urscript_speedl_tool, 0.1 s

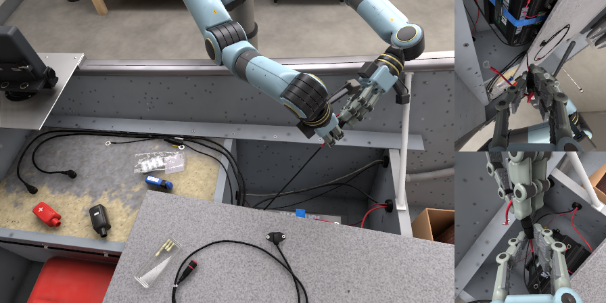R 186 669 478, 39 90 22, 51 -1 -86, 9. L 222 643 509, -67 46 -59, 22 -63 -74, 13. Camera 792, -9 83 56, 99 11 0

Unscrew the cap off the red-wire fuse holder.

speedl(in_tool([0.000, 0.000, 0.000, 0.00, 0.00, 0.00]), a=5) # right
rq_move(255) # right
speedl(in_tool([0.004, 0.000, 0.004, 0.00, 0.00, 0.00]), a=5) # left
rq_move(189) # left
